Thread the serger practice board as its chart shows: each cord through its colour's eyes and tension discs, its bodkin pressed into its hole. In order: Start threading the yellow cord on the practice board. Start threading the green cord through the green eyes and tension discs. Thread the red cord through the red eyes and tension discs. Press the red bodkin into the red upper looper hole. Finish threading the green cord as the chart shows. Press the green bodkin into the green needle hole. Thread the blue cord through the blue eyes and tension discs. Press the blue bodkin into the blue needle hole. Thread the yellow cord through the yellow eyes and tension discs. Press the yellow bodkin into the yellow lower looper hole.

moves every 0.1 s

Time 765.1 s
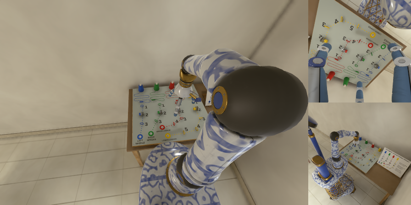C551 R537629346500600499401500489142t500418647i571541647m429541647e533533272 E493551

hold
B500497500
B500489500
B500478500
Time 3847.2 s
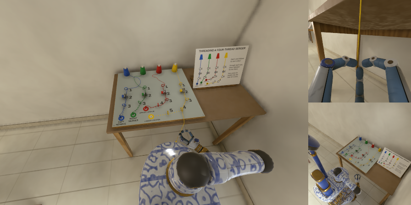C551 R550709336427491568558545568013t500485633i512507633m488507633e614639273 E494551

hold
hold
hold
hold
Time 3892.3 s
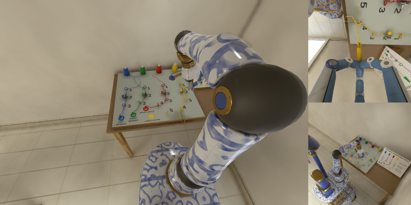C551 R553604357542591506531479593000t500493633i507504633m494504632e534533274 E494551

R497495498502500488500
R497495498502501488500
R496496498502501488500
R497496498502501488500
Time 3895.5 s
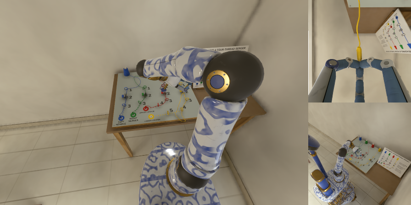C551 R547597355591539512508454588000t500493633i507504634m494504632e536537291 E494551

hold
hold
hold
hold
R502501498499500502500
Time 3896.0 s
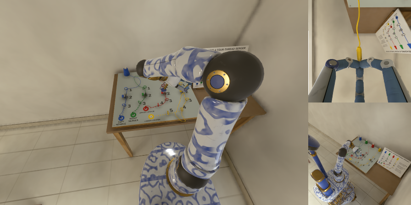C551 R547597355591539512508454588000t500493633i507504634m494504632e536537291 E494551

R504502495499500505500
R505502493499500508500
R506503491499500509500
R508504490498499511500
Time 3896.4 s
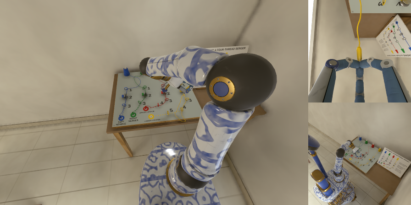C551 R549598352587548511513456589000t500493633i507504634m494504632e535535283 E494551

R509504489498499513500
R509505488498499514500
R509507488498499515500
R509508488498499516500
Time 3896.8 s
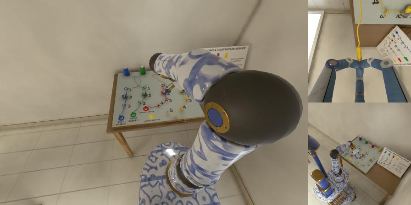C551 R553602347575565510520463590000t500493633i507504634m494504632e528532268 E494551

R509508489498499516500
R509509490498500514500
R509510490498500512500
R508512490498500511500
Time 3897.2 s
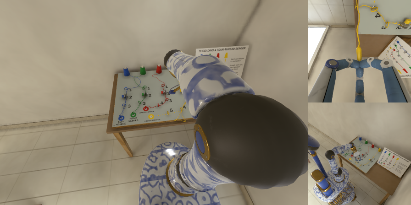C551 R557606342560580509527470592000t500493633i507504634m494504632e523533259 E494551

R507513491498500511500
R506514492499500510500
R505515492499500510500
R505515493498500509500
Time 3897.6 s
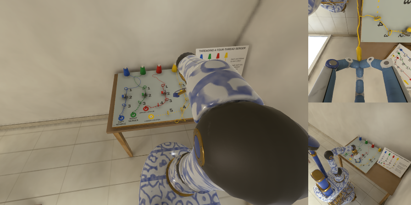C551 R559613338546588507531476592000t500493633i507504634m494504632e523533257 E494551

R505515494498500509500
R504516494498500509500
R504516494499500509500
R504516494499500509500
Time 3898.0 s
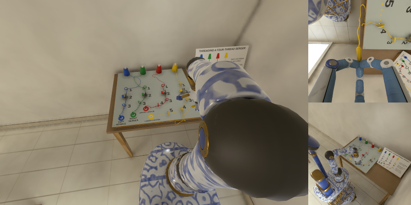C551 R560620336534594505534483593000t500493633i507504634m494504632e524533258 E494551

R503516494499500508500
R503516495499500506500
R503517495499500505500
R502517495499500504500
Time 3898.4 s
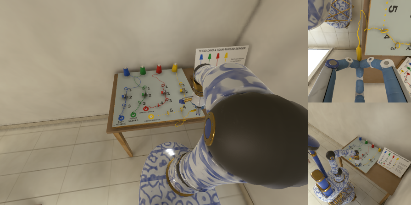C551 R561628333524597503535488593000t500493633i507504634m494504632e527532260 E494551

R502517495499500504500
R502517497500500504500
R502517498500500504500
R501517500499500504500
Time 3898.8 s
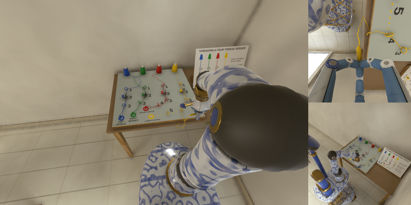C551 R562636332518598502536491593000t500493633i507504634m494504632e530532264 E494551

R500517501499500504500
R500517504500500503500
R499516507500501502500
R498513511500502499500
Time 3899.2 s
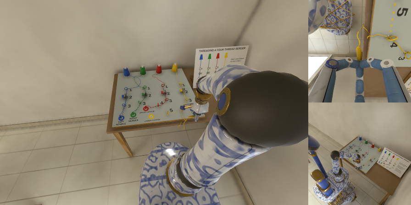C551 R562643333514599501537494593000t500493633i507504634m494504632e535532270 E494551

R496511513501502495500
R494509515502501494500
R494507515501501494500
R493505516501502494500
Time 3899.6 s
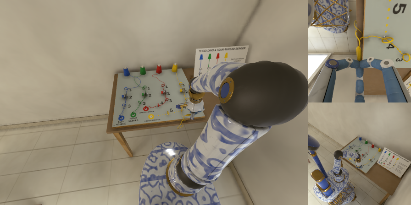C551 R560647339522598501539490592000t500493633i507504634m494504632e538534277 E494551

R491504516501502495500
R490503514501502495500
R490501513501501495500
R491501511501501496500
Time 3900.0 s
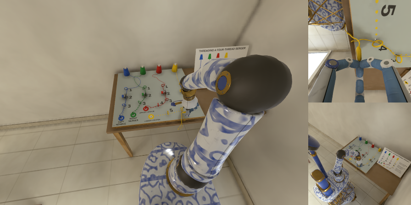C551 R556649346529596502540486591000t500493633i507504634m494504632e540535284 E494551

R492500509501501496500e504503510
R493500507501501497500
R495500506501500498500
R498500504500500499500
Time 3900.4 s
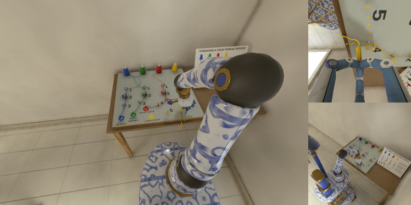C551 R553649350534594503540483590000t500493633i507504634m494504632e541536288 E494551

R500500501
hold
hold
hold
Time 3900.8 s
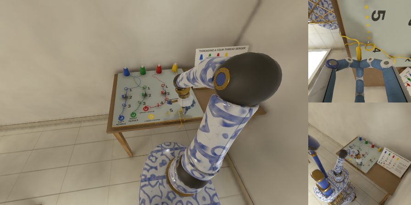C551 R553649350534594502541483590000t500493633i507504634m494504632e541536288 E494551

hold
hold
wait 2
R497501501500501499500
R494501502500503498500
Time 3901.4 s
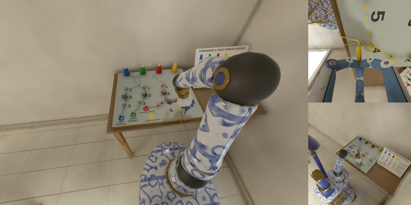C551 R552649350535594502542483589000t500493633i507504634m494504632e541536289 E494551

R491502503500504497500i496497497
R490503503500504497500
R489504502500504497500
R488504501500504498500
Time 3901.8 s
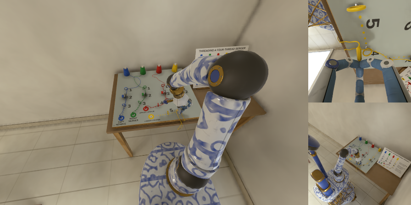C551 R548650351539592499546481587000t500493633i507504634m494504632e540538293 E494551

R487505500500502499500
R488505500500500499500
R490504499500500499500
R492503499
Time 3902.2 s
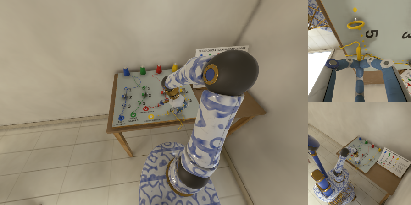C551 R543652351541591499547480586000t500493633i507504634m494504632e539539296 E494551

R494503499
R495502499
R497501499
hold
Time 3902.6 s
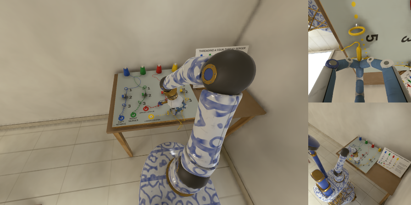C551 R542653351541591499547480586000t500493633i507504634m494504632e538540297 E494551

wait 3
R499500500
R497501500500499501500
R496502500500499502500
R496501500500499502500
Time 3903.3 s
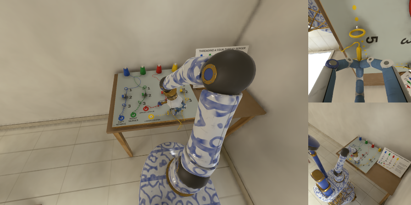C551 R541654351540592499546481586000t500493633i507504634m494504632e538540297 E494551

R496501500500499503500
R495502500500499503500
R495502500500499502500
R494502500500499501500
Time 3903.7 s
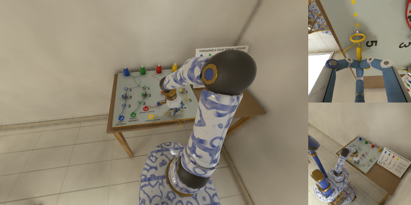C551 R538654351536593500546482587000t500493633i507504634m494504632e538539297 E494551

R494502500500499501500
R495503500500499502500
R495503499
R494502499500500502500
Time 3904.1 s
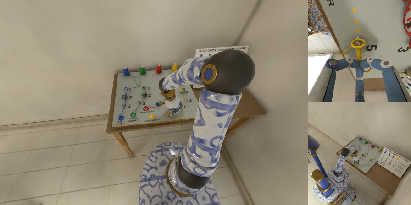C551 R536656351535594500545483588000t500493633i507504634m494504632e538540298 E494551

R494502500500499503500
R495503500500499503500
R495503500500499503500
R495502500500499503500
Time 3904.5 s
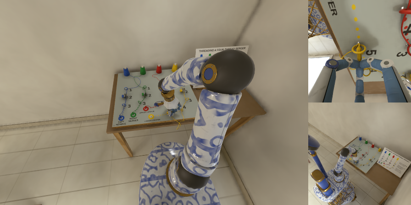C551 R533657351531595501545485588000t500493633i507504634m494504632e538540298 E494551

R496502500500499504500
R496503500500499504500
R496503500500499504500
R495502500499498504500
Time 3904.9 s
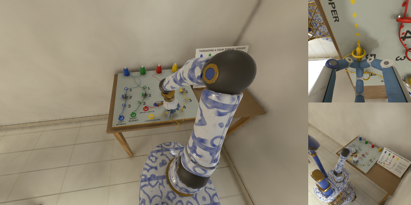C551 R531658351525597501544487589000t500493633i507504634m494504632e539540298 E494551

R496502500499498504500
R497502500500499503500
R498502500500499503500
R498502499500499503500
